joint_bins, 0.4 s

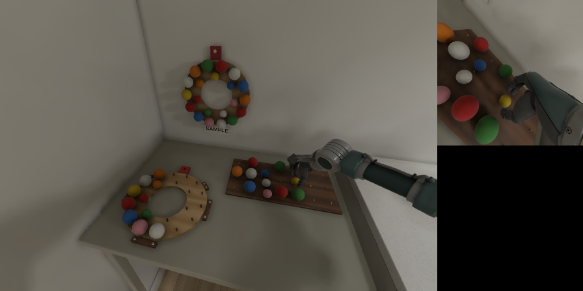R joints 78 69 -89 91 64 -48 37, 605 -376 41, 0 0 -100, 100 -9 0, 42, tips 15 18 124, 24 75 126, 6 75 126, -10 40 66, -21 39 60. Torso joints 671. Base. Head -7 36. Camera 141 -17 559, 81 -10 -58, -13 -99 0

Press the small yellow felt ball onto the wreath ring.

124 127 127 127 125 132 130 82 128 133 128 128 123 128 128 123 128 128 128 128 128 128 128 128 128 128 128 128 128
